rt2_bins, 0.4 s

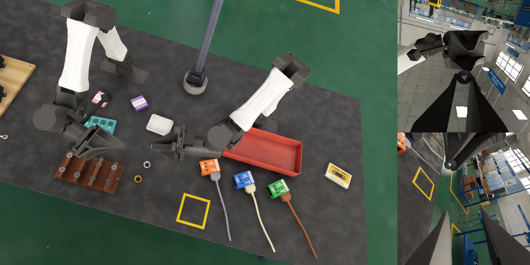R 430 -105 196, 21 97 -10, 21 6 98, 40. L 396 -15 191, 25 -97 -6, 96 26 -7, 18. Camera 643 97 893, -44 0 -90, -32 93 15

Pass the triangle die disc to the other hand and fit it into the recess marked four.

0 150 58 142 129 118 85 119 138 52 128 145 144 133 208
